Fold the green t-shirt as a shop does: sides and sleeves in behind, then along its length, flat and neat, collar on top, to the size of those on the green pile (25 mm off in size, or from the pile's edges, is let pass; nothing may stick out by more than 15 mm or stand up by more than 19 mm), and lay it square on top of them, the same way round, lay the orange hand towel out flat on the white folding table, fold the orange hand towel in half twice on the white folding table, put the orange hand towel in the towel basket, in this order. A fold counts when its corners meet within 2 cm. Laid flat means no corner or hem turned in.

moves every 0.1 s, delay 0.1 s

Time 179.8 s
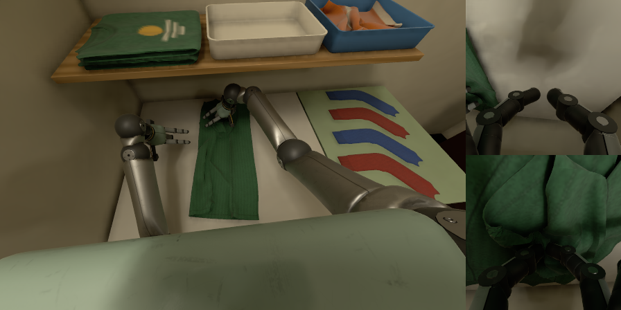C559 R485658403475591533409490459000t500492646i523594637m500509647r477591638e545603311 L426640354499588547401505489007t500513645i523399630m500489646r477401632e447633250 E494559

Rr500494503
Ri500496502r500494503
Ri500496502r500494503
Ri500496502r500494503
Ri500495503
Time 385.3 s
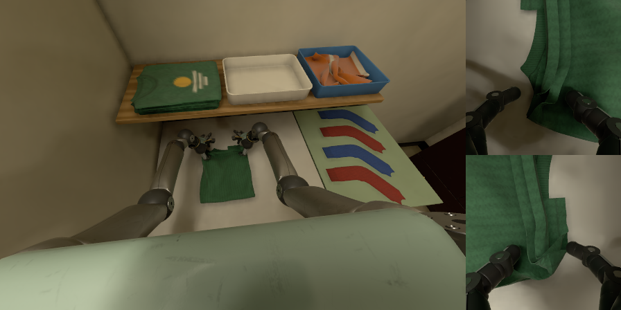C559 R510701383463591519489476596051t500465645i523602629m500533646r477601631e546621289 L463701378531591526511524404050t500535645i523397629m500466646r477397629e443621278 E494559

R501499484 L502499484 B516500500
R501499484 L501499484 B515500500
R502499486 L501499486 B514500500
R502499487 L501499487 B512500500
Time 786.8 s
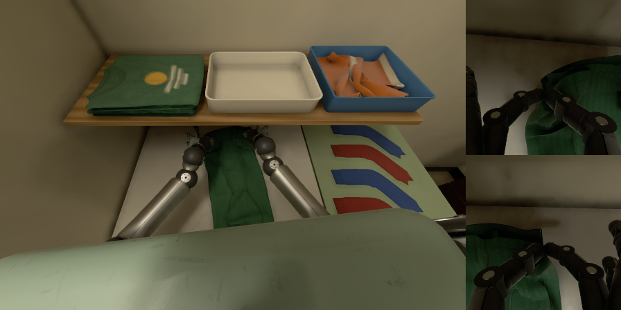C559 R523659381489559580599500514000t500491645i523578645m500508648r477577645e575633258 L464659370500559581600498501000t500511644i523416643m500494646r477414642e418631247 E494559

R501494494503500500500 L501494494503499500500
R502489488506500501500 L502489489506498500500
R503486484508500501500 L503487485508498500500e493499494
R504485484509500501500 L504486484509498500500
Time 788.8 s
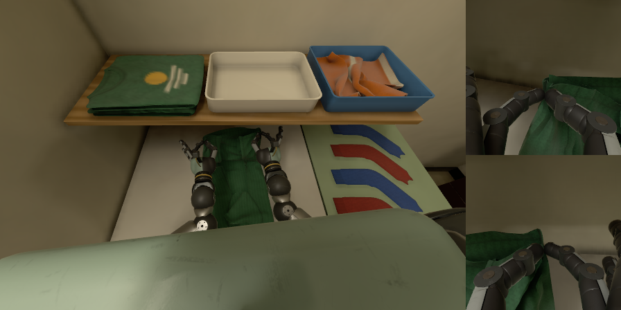C559 R529632355485507599599498515000t500491645i523578645m500508648r477577645e591627229 L469633344489510599599494512000t500511644i523416643m500494646r477414642e420633228 E494559

hold
hold
L500499498
hold
hold
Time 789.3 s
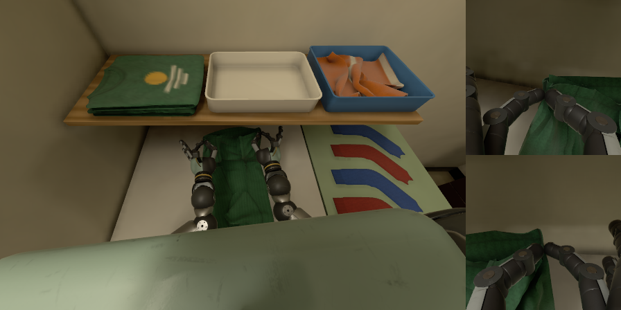C559 R529632354485507599599498515000t500491645i523578645m500508648r477577645e591627229 L469633344489510599599494512000t500511644i523416643m500494646r477414642e420633228 E494559

L500499499
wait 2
R499499500 L500499500 B499500500
R499499502 L499499502 B498500500
R499499502 L499499503 B496499500
R499499503 L498500503 B495499500
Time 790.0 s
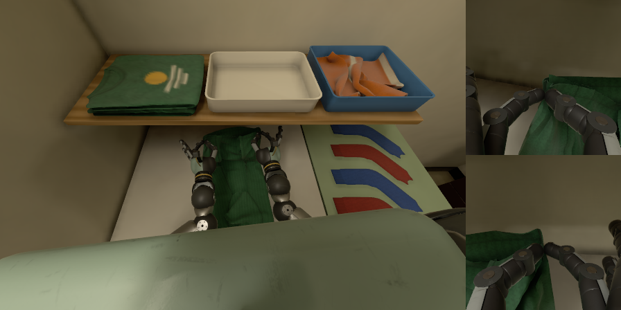C559 R529632355485507599599498515000t500491645i523578645m500508648r477577645e591628229 L469633345489510599599494512000t500511644i523416643m500494646r477414642e420633228 E494559

R499499504 L498499504 B494499500
R498499506 L498499505 B493499500
R497499507 L498499507 B492499500
R497499508 L498499508 B491499500
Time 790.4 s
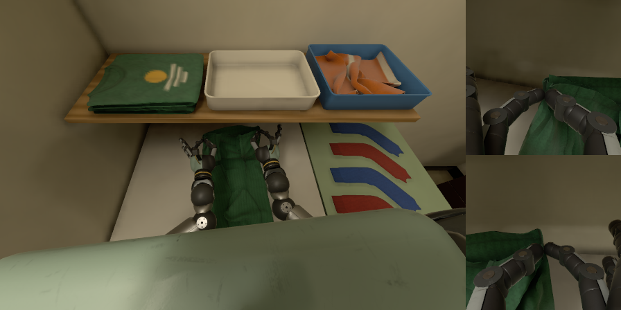C559 R528633357485507599599498515000t500491645i523578645m500508648r477577645e590628231 L469633347489510599599494512000t500511644i523416643m500494646r477414642e420633230 E494559

R497499508 L497499509 B490499500
R497499509 L497499509 B489498500
R497499510 L497499510 B489498500
R497499511 L497499511 B488498500
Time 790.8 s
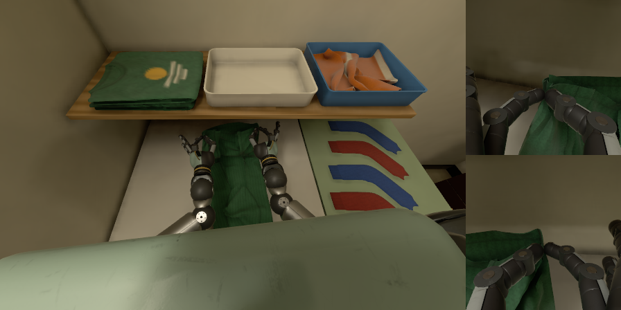C559 R527633362485507599599498515000t500491645i523578645m500508648r477577645e588630235 L468633352489510599599494512000t500511644i523416643m500494646r477414642e420633233 E494559

R497499512 L496500512 B487498500
R496499513e497502514 L495499512e497498512 B486498500
R496498513 L496498512 B486498500
R496499514 L496500514 B485498500
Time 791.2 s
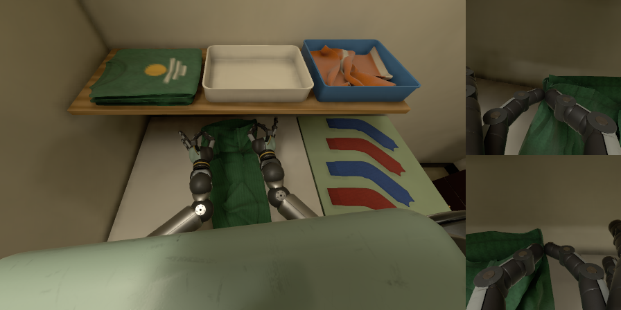C559 R525632367485507599599498515000t500491645i523578645m500508648r477577645e586631239 L466633357489510599599494512000t500511643i523416643m500494646r477414642e419633236 E494559

R496499514 L496499515 B484498500
R496499514 L496499514 B484498500
R496499514 L496499514 B483498501
R495499515 L495499515 B483498501
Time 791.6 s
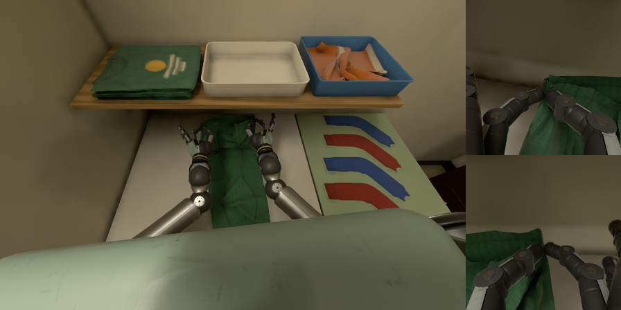C559 R524633374485507599599498515000t500491645i523578645m500508648r477577645e583632245 L464633363489510599599494512000t500511643i523416643m500494646r477414642e419633240 E494559

R495499515 L495499515 B483497500
R496498515 L495499515 B484497500
R496499515 L496499515e498497514 B484498500
R495499515 L496499515 B483498500
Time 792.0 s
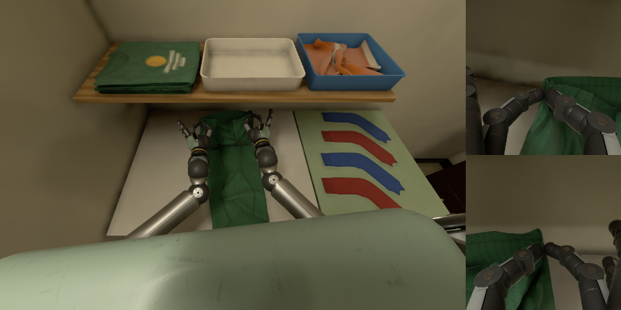C559 R522633381485507599599498515000t500491645i523578645m500508648r477577645e580633251 L463633371489510599599494512000t500511643i523416643m500494646r477414642e419632245 E494559

R495499515 L495499515 B483497500
R496499514 L495499514 B483497500
R497498514e496498516 L496499514 B484498500
R496499514 L496500515 B484498500
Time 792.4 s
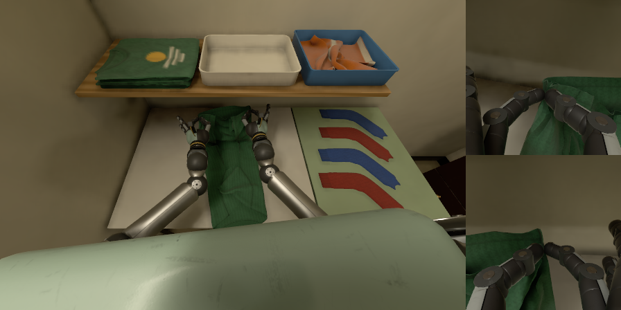C559 R520632388485507599599498515000t500491645i523578645m500508648r477577645e576633256 L461633377489510599599494512000t500511643i523416643m500494646r477414642e419631250 E494559

R496499515 L495499515 B485498500
R495499514 L496499513 B485498500
R497499512 L497499512 B486498500
R497499512 L497499512 B486498500
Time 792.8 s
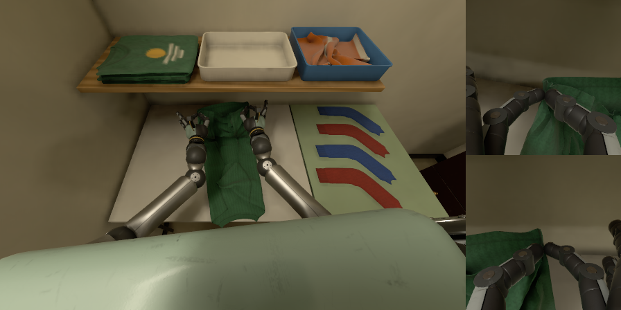C559 R518633394485507599599498515000t500491645i523578645m500508648r477577645e574632262 L459633384489510599599494512000t500511643i523416643m500494646r477414642e419630254 E494559

R497498511 L497498511 B487498500
R497498510 L497499510499500500500e499497511 B488498500
R497499510 L496499510 B488498500
R497500510 L496499509 B489499500
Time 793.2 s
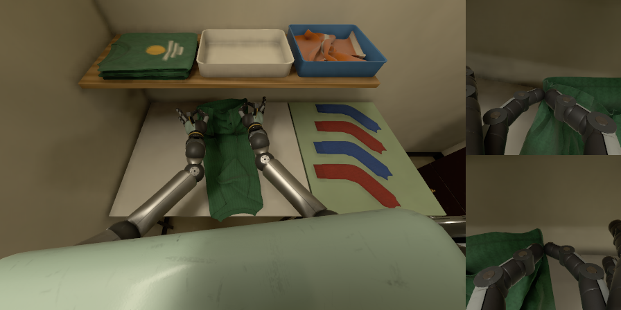C559 R517632400485507599599498515000t500491645i523578645m500508648r477577645e571632267 L457633390489510599599494512000t500511643i523416643m500494646r477414642e420628258 E494559

R497498508 L497499508 B491499500
R498499506 L498499507 B492499500
R498499506 L498500506 B492499501
R499499506 L499499505 B493499500
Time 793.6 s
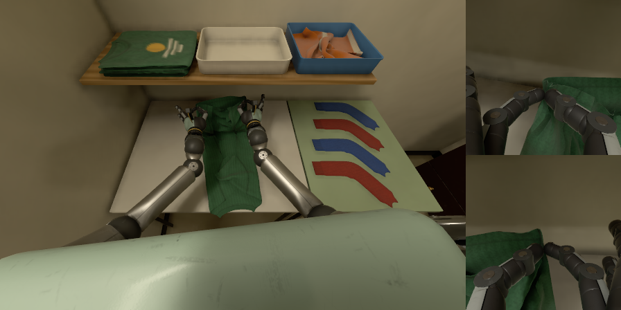C559 R516633404485507599599498515000t500491645i523578645m500508648r477577645e569631270 L456633394489511599599494512000t500510643i523416643m500494646r477414642e420628260 E494559

R498498504 L499498504 B495499500
R499499502 L499498503 B496499500
R499500502 L499499503 B497499500
R500499501 B498500500
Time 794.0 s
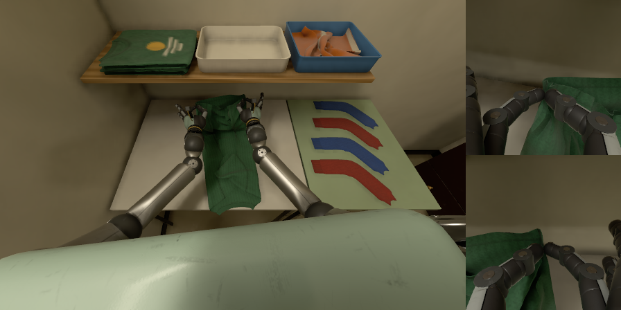C559 R515633406485507599599498515000t500491645i523578645m500508648r477577645e568631271 L456633396489511599599494512000t500510643i523416643m500494646r477414642e421627262 E494559

hold
hold
hold
hold
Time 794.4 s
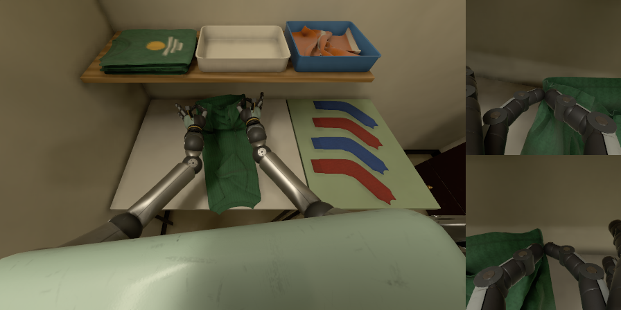C559 R515632406485507599599498515000t500491645i523578645m500508648r477577645e568630272 L456633396489511599599494512000t500510643i523416643m500494646r477414642e421627262 E494559

hold
hold
Re499497501 L500500499e501497501
R500500499e498493501 Le502493500
Re497489500 Le503489500
